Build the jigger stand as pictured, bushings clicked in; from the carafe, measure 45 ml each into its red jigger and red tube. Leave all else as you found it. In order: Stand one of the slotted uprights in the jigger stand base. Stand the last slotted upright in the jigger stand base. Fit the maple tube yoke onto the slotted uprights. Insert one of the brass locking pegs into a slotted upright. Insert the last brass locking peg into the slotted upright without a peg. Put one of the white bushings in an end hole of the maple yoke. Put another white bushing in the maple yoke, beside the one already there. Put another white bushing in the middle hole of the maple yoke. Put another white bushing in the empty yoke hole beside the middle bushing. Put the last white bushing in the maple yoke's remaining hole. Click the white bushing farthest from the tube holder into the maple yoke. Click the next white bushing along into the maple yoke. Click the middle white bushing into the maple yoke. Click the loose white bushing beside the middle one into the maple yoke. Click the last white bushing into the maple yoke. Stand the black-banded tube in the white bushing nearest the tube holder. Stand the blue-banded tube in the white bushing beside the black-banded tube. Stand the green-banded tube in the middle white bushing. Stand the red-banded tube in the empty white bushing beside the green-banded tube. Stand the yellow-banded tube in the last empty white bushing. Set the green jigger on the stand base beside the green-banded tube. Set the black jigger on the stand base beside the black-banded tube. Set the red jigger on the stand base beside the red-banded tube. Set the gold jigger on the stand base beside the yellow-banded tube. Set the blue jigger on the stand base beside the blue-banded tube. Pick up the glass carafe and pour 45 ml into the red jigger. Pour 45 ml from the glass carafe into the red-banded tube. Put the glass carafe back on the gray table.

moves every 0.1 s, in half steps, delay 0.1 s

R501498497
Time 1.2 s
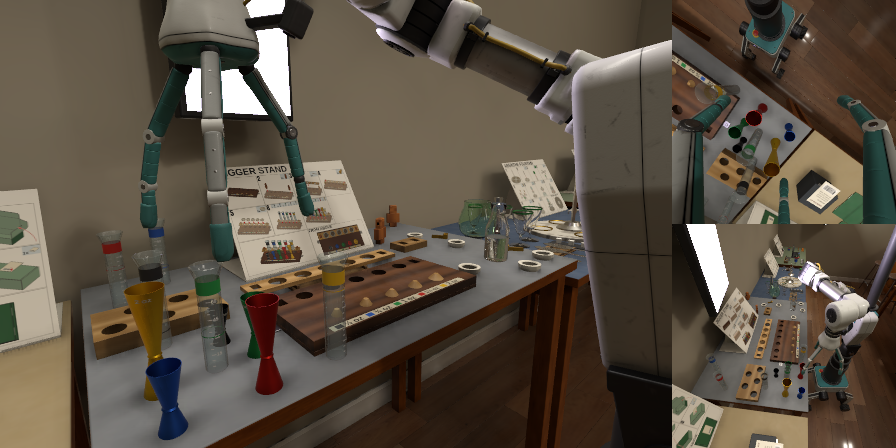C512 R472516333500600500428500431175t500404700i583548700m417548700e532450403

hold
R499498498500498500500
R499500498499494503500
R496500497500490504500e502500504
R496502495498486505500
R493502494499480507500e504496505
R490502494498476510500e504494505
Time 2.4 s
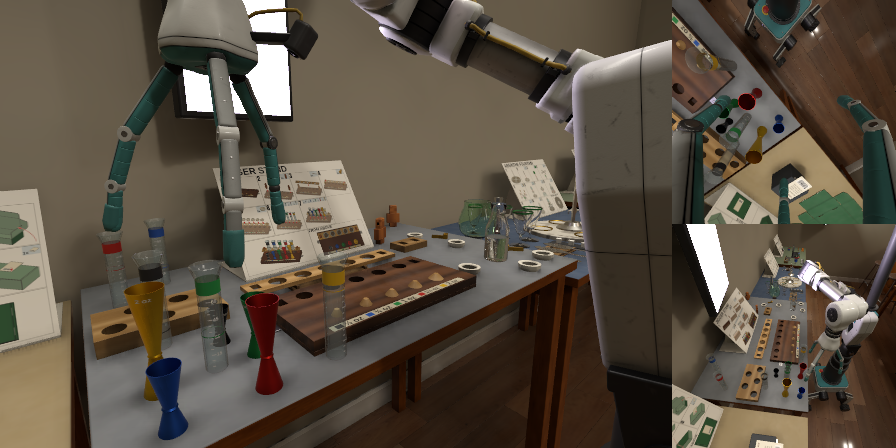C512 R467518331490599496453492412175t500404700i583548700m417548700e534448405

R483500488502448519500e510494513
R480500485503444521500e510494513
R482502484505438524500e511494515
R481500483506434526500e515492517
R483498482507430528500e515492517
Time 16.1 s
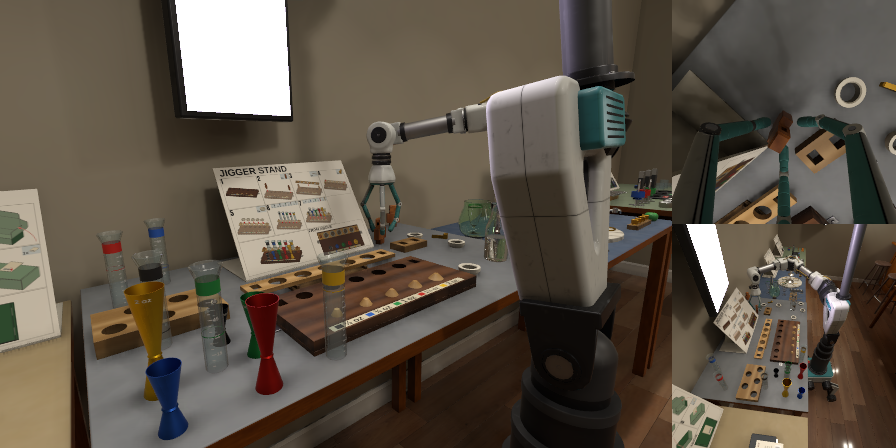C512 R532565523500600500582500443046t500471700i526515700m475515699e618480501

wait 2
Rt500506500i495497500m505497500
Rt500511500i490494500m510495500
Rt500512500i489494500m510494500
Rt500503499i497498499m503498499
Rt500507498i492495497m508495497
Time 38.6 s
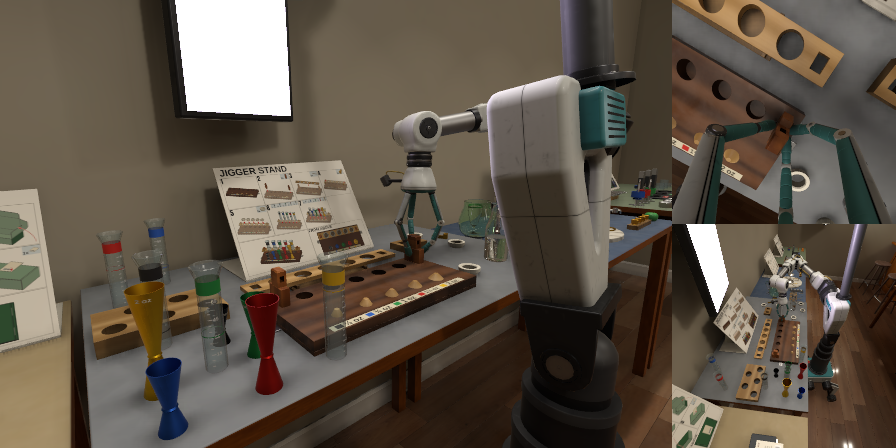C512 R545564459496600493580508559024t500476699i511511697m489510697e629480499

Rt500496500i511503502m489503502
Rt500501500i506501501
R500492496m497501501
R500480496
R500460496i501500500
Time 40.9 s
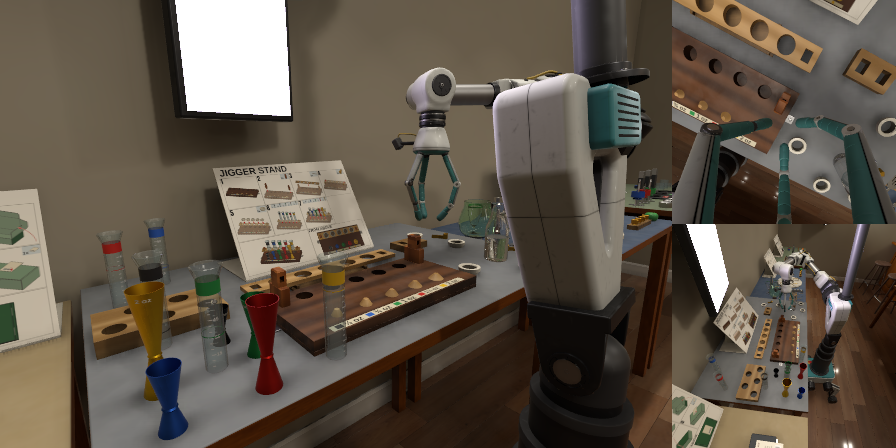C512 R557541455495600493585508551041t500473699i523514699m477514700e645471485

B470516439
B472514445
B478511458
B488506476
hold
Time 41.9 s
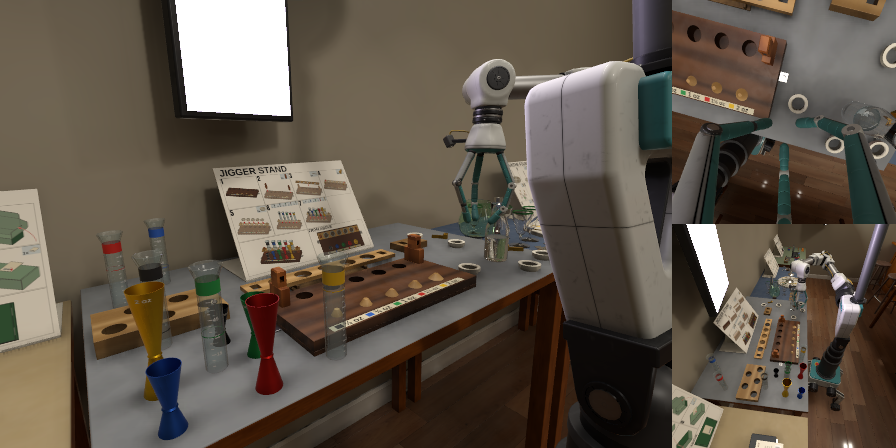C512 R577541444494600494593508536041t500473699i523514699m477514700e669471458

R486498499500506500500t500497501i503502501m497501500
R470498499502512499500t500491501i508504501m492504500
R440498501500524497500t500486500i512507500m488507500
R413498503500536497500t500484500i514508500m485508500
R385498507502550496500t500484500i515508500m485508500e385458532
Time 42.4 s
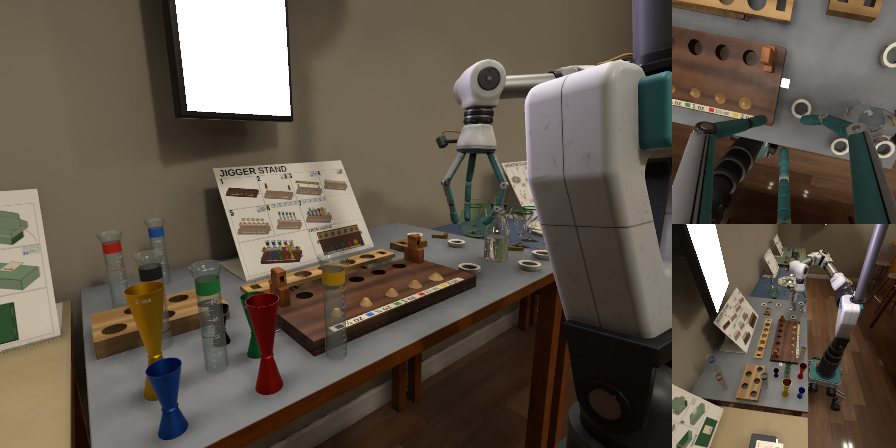C512 R568541445494600495597507524070t500458700i535521700m465520700e659468462

R367500508500558494500m490506500e364456529
R357500509500562494500e354454520
R356504507502562496500
R359512507503562497500
R359522507505562496500
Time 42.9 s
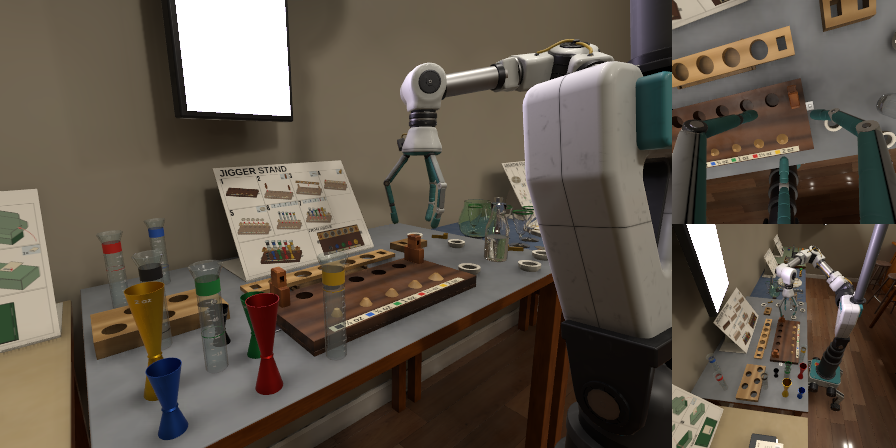C512 R538542448497600497598502479092t500448700i545526700m455526700e626458466

R363534509503560497500
R363542509504560499500
R365548508504560499500
R369548507504558499500e366520472
R378546505504552499500
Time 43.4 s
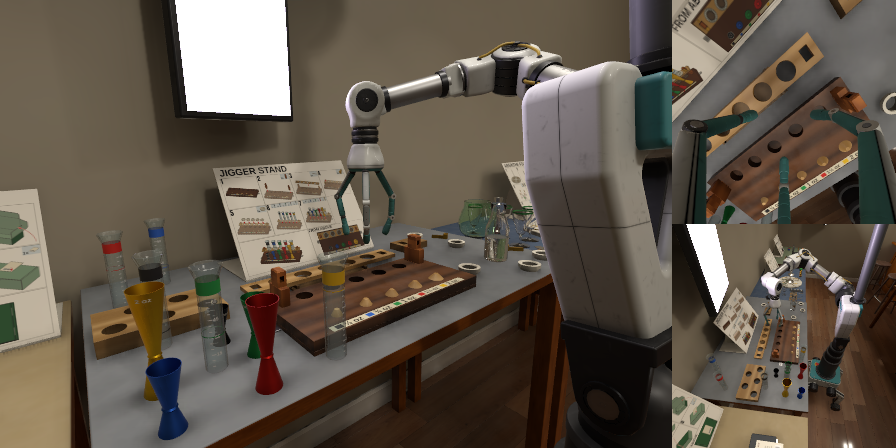C512 R508551450500600500578500438092t500448700i545526700m455526700e595460463

R393540504504546499500
R419530504504536499500
R446518504503524500500
R472508501
hold
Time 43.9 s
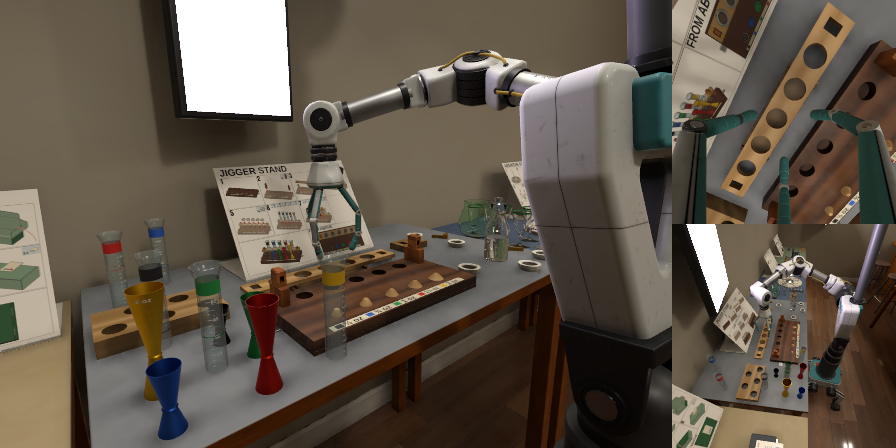C512 R491558452502600501560500420092t500448700i545526700m455526700e577465457

R497500497501502502500
R500498497
hold
hold
hold
R500508497
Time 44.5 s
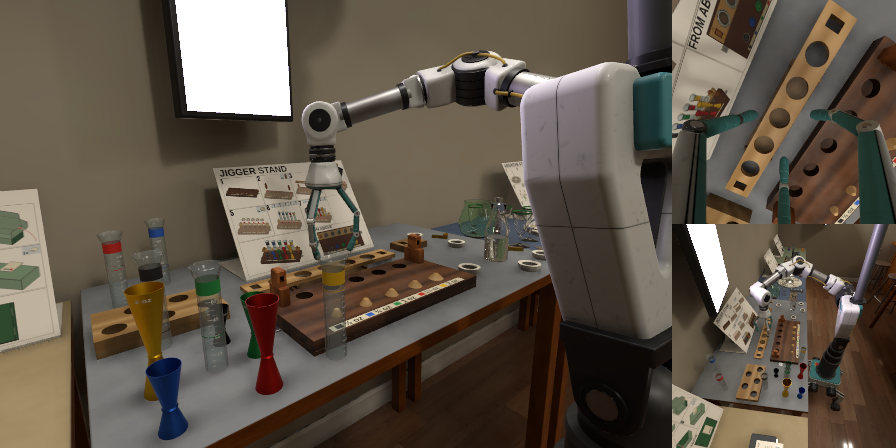C512 R491558452501600502559501419092t500448700i545526700m455526700e577465457

R500518497498500501500
R500536497
R500548497500500503500
R500554497
R500550497
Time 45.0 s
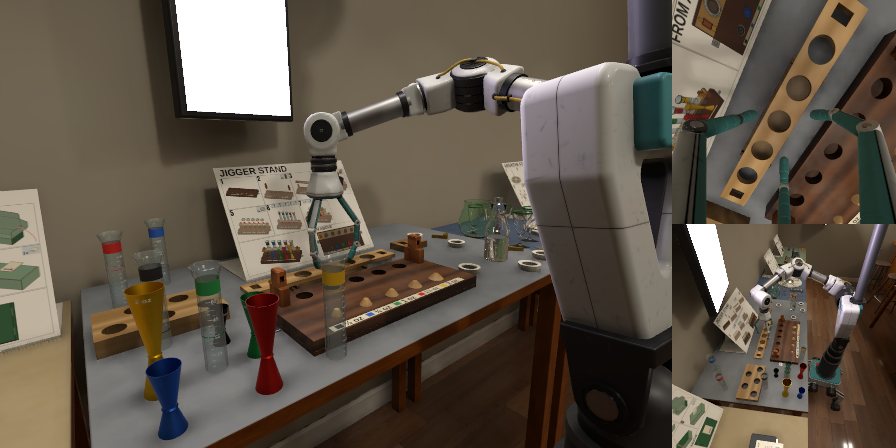C512 R491566452500600501559501419092t500448700i545526700m455526700e577469459

R500536497
R499522496
hold
R499502496
hold
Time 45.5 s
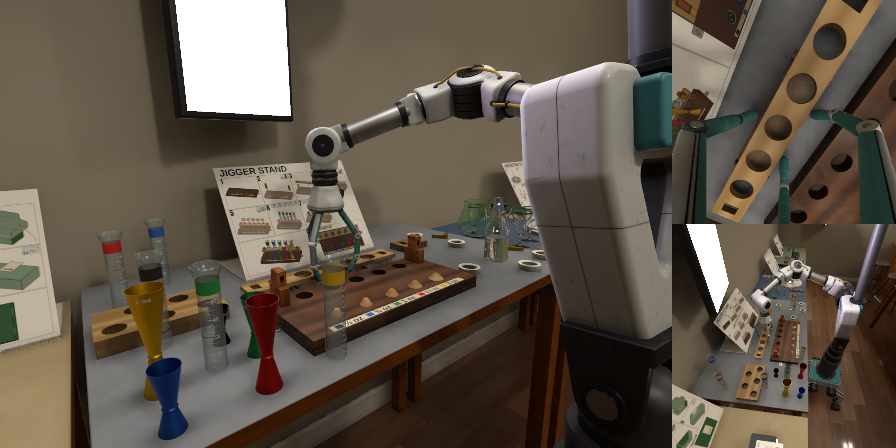C512 R491571451500600501559501419092t500448700i545526700m455526700e576472459

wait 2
Rt500505500i495498500m505497500
Rt500511500i490495500m509494500
Rt500512500i490494500m510494500
Rt500505500i496498500m504498500
Rt500506499i494495499m507495499
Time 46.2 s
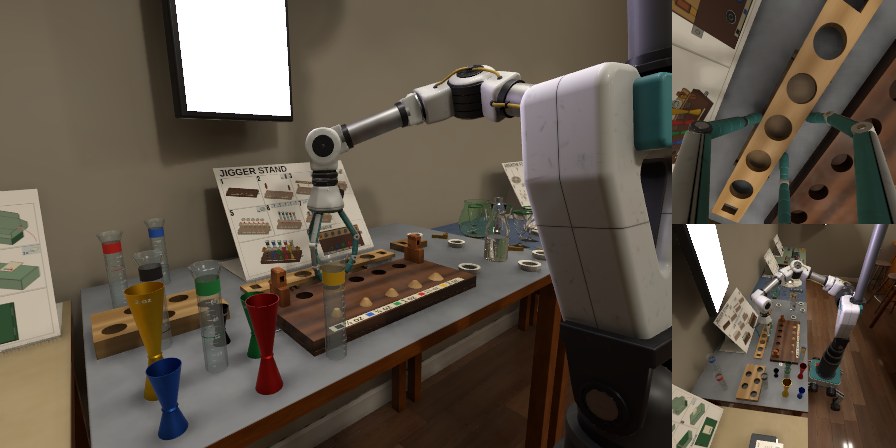C512 R491571452500600501559501419074t500456700i537522700m463522700e576472459

Rt500514497i484489496m516489496
Rt500522495i474484493m525483493
Rt500523495i480485495m520484495
R499492498t500529494i486482496m514482496
R499482498t500526495i495481497m506482497
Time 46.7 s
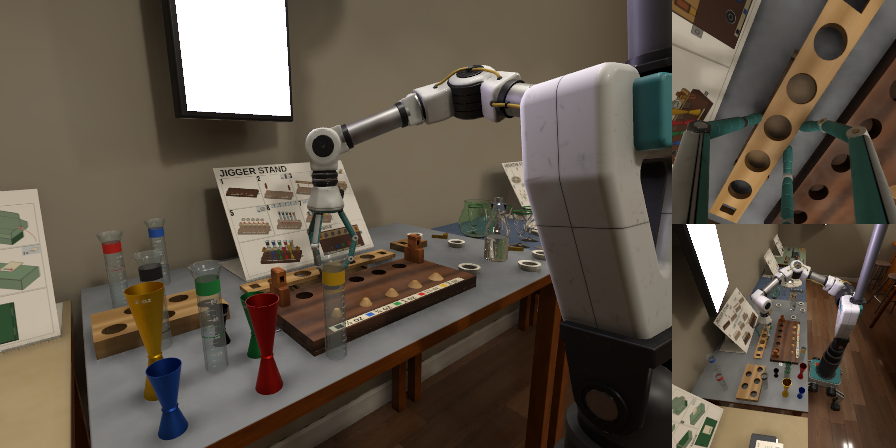C512 R491571452500600501559501419055t500457699i521520697m479520697e576472459

R499466498i497480497m504480497
R500446497t500525495i499480497m502480497
R500426494
R505412490t500527495i499479497m501479497
R513410478
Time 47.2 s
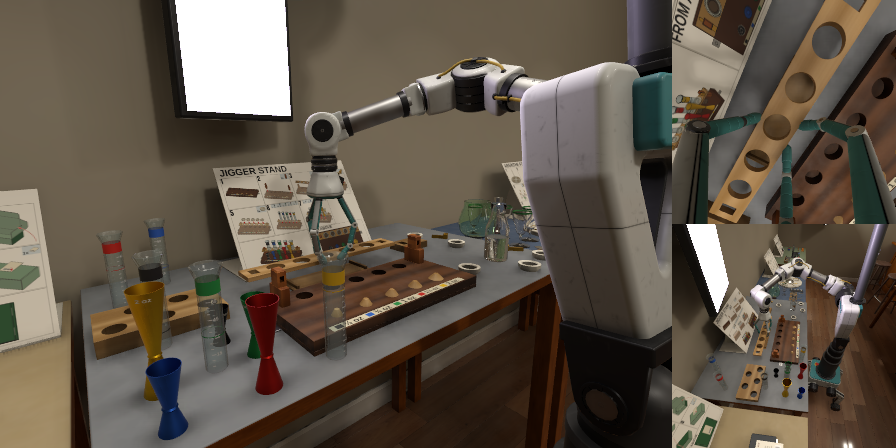C512 R491560451500600501559501420055t500455699i522518697m478518697e578466458

R527416461i501479498m499479498e529446491
R543430440
R559448415499500498500
R565466407
R562486413
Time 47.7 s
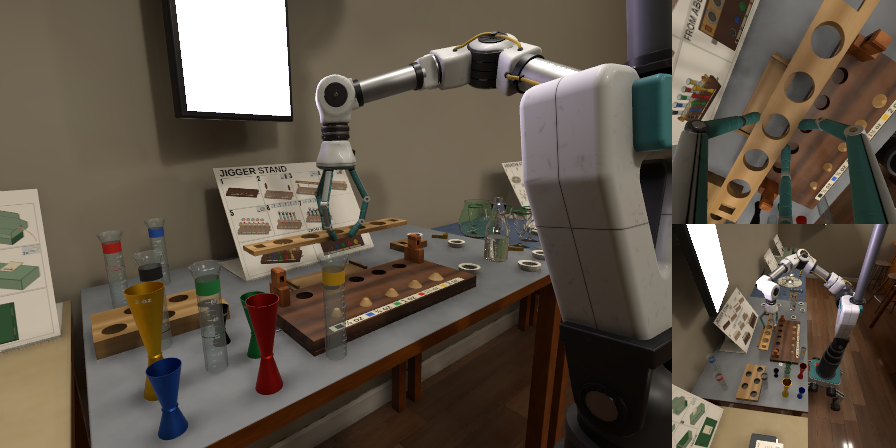C512 R501546438499600501559501419055t500454699i522517698m477516698e587454457

R549498432
R531506453
R516508473
R507508486
hold
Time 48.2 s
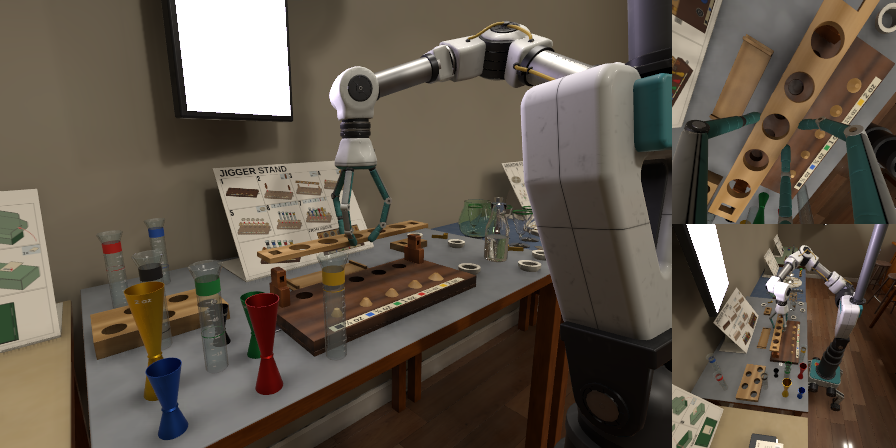C512 R508547428500600501559501419055t500454699i522517698m477516698e590451456

hold
hold
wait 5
R500500497
R500502497
R500506497
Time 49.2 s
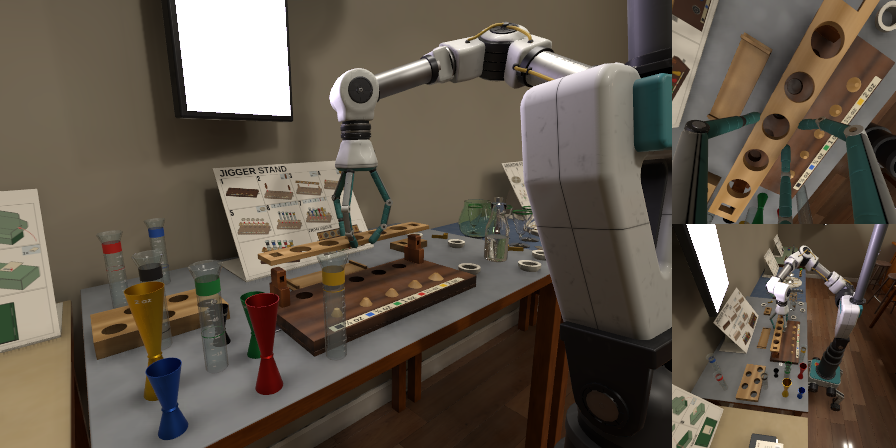C512 R508548428500600500559500419055t500454699i522517698m477516698e590452457

R502508496499500498500
R502510496
R502510496499498498500
R500510497
R499510496
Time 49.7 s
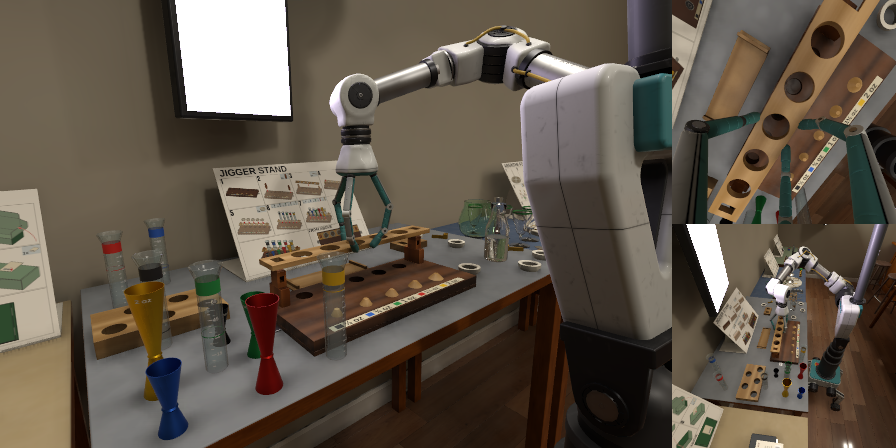C512 R509550428501600500560499420055t500454699i522517698m477516698e589453457

R499512496500500500500
R499512496
R500512497
R500512497
R500512497
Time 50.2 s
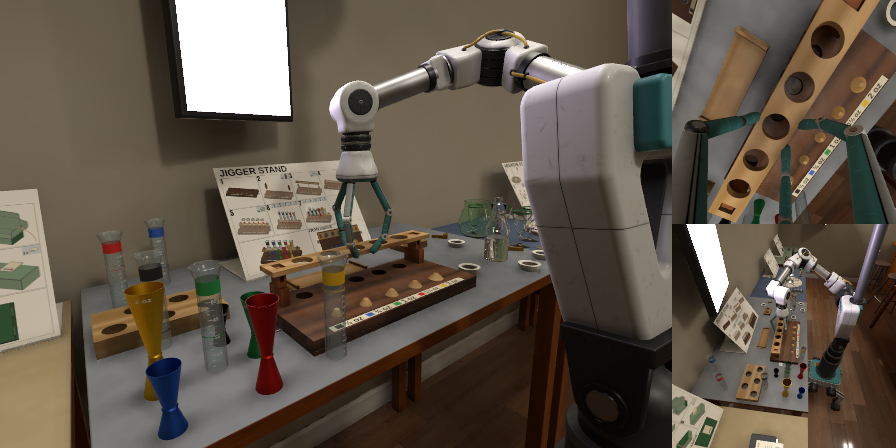C512 R509553428501600499560499420055t500454699i522517698m477516698e588455458

R499512498
R499510498e500504503
R499510498e494504500
R500510497e500504503
R500512497e497508503
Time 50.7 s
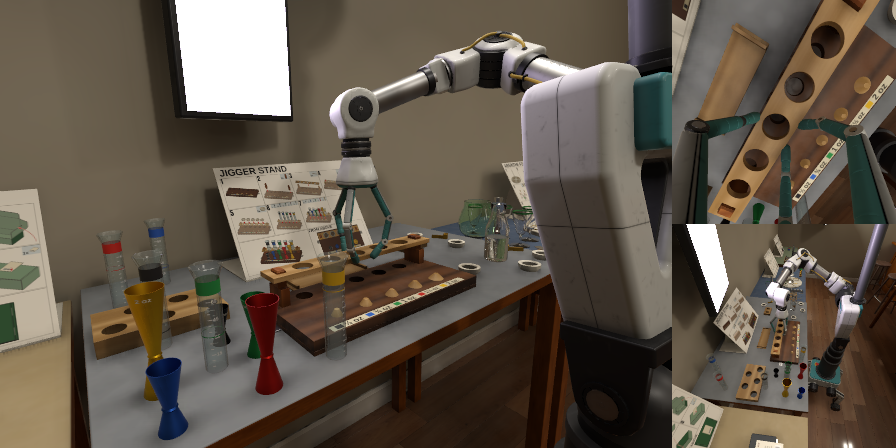C512 R509556428501600499560499420055t500454699i522517698m477516698e588456458

R500512497e498510504
R500512497e497508503
R497510497
R497508497
hold
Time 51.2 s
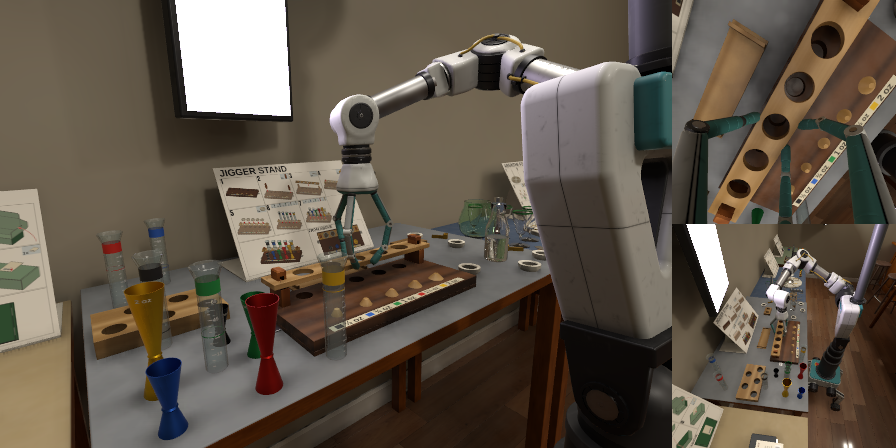C512 R509559428501600499560499420055t500454699i522517698m477516698e587457458

R500502497
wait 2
Rt500523496i497492498m503492498
Rt500508499i500495499m500495499
Rt500499500i501500500m499500500
Rt500498500i502499500m498499500
R499500498t500498500i503500500m497500500
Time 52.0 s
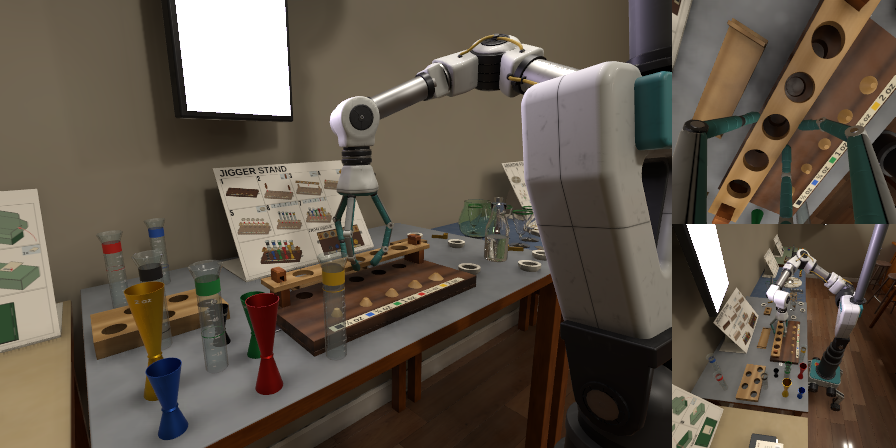C512 R509559428501600500560499420058t500452699i522518698m477518698e587457458

Rt500498500i503500500m497500500
Rt500495501i508503501m492503501
Rt500490500i521508501m479509501
Rt500492500i521508501m480508501
Rt500497500i513505501m488505501
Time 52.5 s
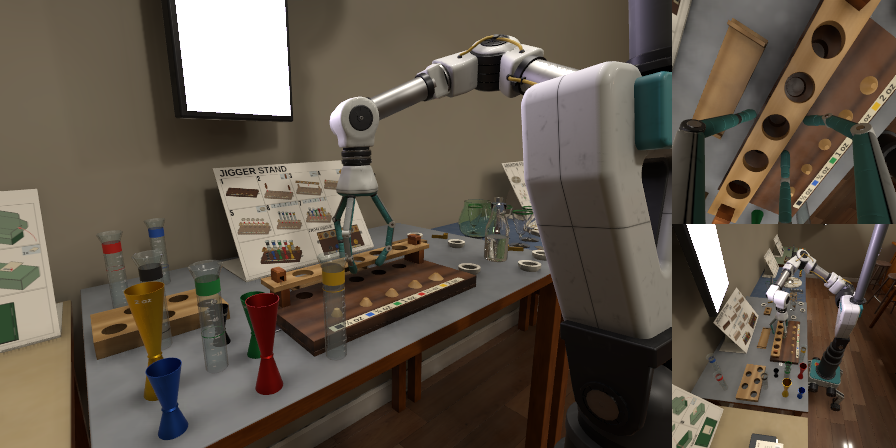C512 R509560428501600499560499420091t500442699i542525699m458526699e587457458

Rt500502500i503501500m497501500
Rt500504500m500499500
Rt500505500
Rt500504500
hold
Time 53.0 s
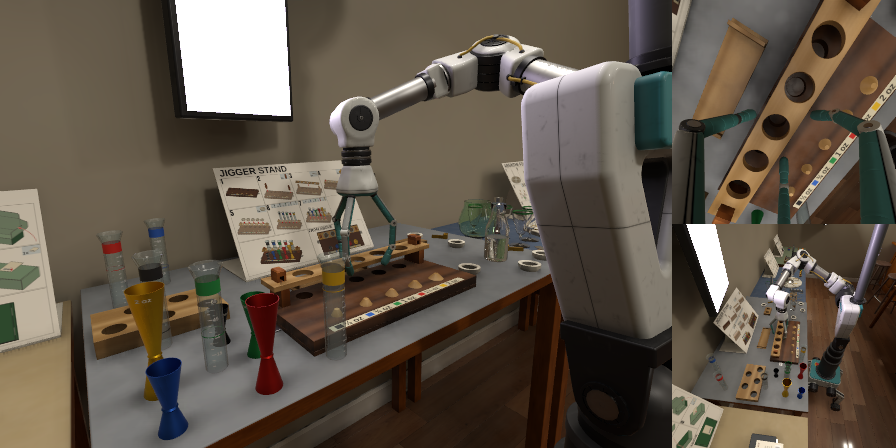C512 R509560428501600499560499420092t500447699i545526699m455526699e587457458

hold
R500488497t500503500i498498500m503499500
R500476500500502500500t500508500i493495500m507496500
R505462512500508500500t500512500i489494500m511494500
R512454526500518500500t500512500i489494500m510494500
R527456556500534500500t500496500i490494500m510494500
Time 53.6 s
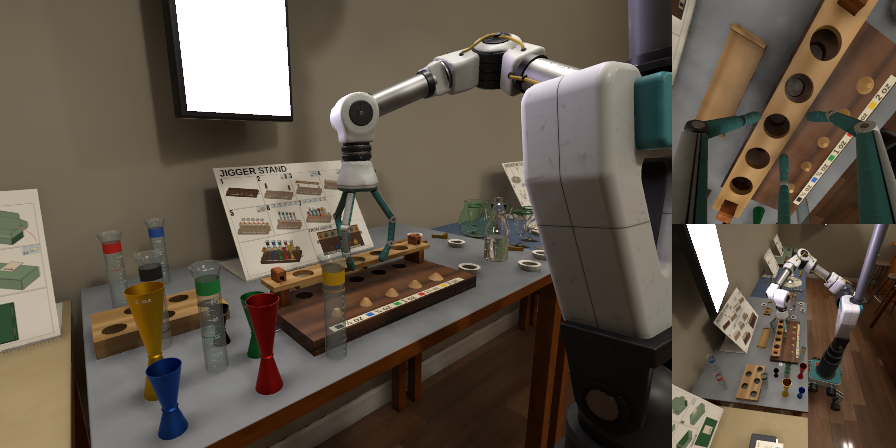C512 R509556429501600499558499418072t500458699i536521699m463521699e590455458

R537464584500550500500t500492500i490494500m510494500
R550478610500566500500i490494500m510494500
R558490627502578499500t500508499i498499499m502499499
R562496634502584499500t500517498i493496497m507496497e577498516
R563498638502584499500t500503500i498499500m502499500
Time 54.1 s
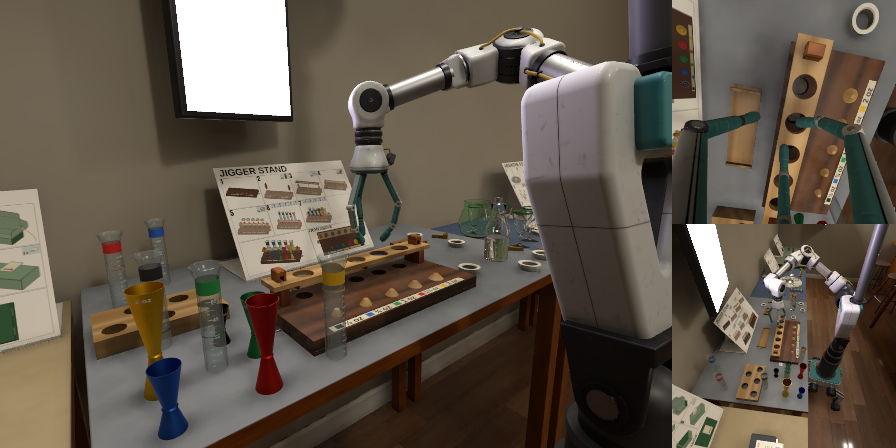C512 R519550451500600499517499401053t500458699i524514699m475514699e606453462

R563498638502584499500t500501501
R563498638502584499500t500504501i501501502e562528520
R567500634502584499500t500511501e561536522
R574504629502584499500t500511500e566550525
R585508622502584499500t500506499i490494498m510494498e567544519
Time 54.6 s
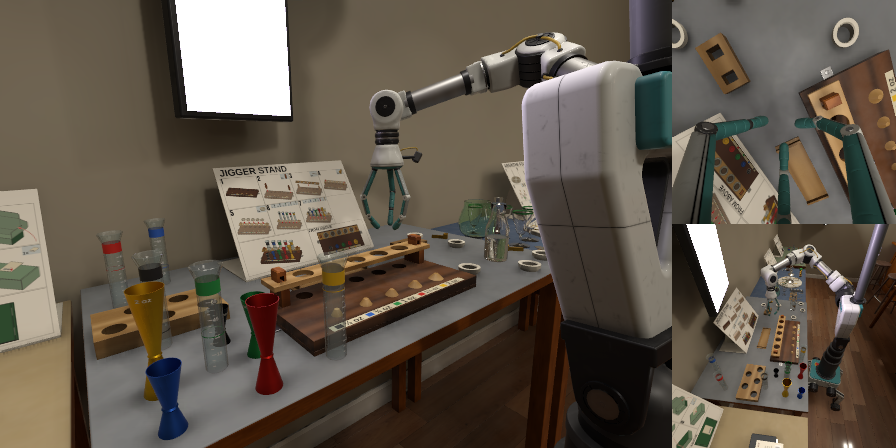C512 R533550481500600499454499411042t500470700i522513699m478513699e620458466

R595514614502584499500t500502500i500499500m501500500e572548517
R605520608503584497500t500501501i502501501e574548513
R613524601503584497500m495503501e573544509
R616524598502584499500t500501500e572550507
R617524597502584499500e566546504
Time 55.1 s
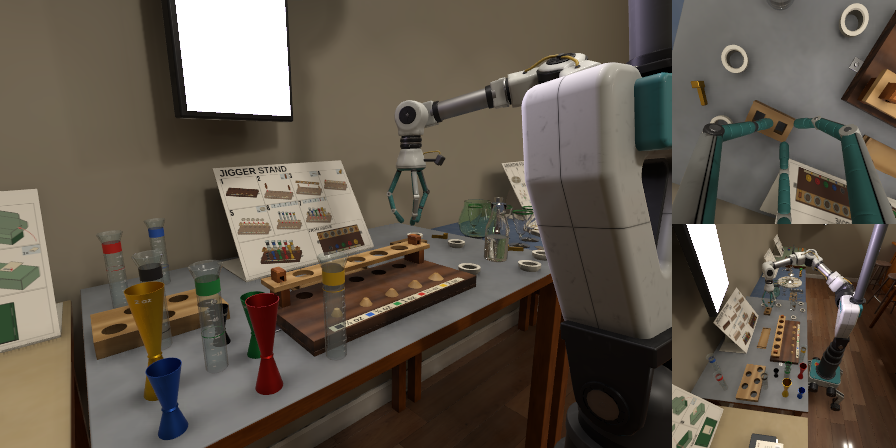C512 R555554507500600499410500457037t500475700i522512700m479513699e637468469

R619524596502586499500e555540500
R614524597502584499500e543528501
R605520586502576499500e531528500
R592518577502566499500e524538503
R569512557502550499500e515536505
